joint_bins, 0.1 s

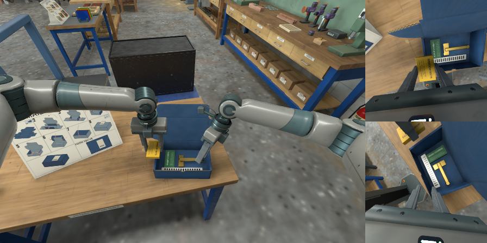R joints 66 35 -81 106 86 -77 13, 518 -78 158, -18 31 -93, 78 -54 -33, 37. L joints 85 31 -104 107 81 -76 77, 557 124 165, -1 0 -100, 0 -100 0, 54. Torso joints 890. Base. Head 0 46. Camera 137 0 766, 69 0 -72, 0 -100 0

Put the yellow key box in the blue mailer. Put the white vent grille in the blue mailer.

124 135 134 126 136 134 136 74 123 121 128 117 126 131 125 88 128 128 128 128 128 128
